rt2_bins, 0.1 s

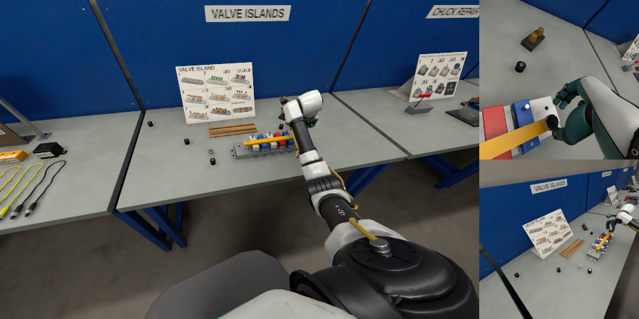R 539 -550 94, -1 0 -100, 57 -82 -1, 35, tips 4 18 124, 23 69 125, 6 69 125, -10 40 66, -21 39 60. Base. Head -23 46. Camera 87 -37 571, 61 -27 -74, -39 -92 1

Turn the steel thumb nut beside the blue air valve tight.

0 128 136 127 128 128 128 177 130 128 128 128 128 128 128 128 128 128 128 128 128 128 128 128 128 128 128 128
